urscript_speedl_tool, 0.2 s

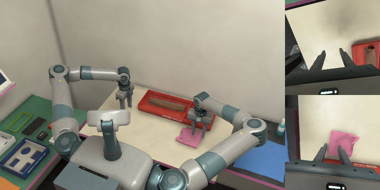R 262 1279 1148, 0 100 0, -90 0 43, 46. L -147 1227 1319, 0 100 0, 48 0 88, 60. Base. Camera 1329, -3 65 76, 100 4 0

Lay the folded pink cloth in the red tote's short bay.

speedl(in_tool([0.003, -0.005, 0.092, 0.00, 0.00, 0.00]), a=5) # right
rq_move(163) # right
speedl(in_tool([0.000, 0.000, 0.000, 0.00, 0.00, 0.00]), a=5) # left
rq_move(135) # left
set_base([0.000, 0.000, 0.00])
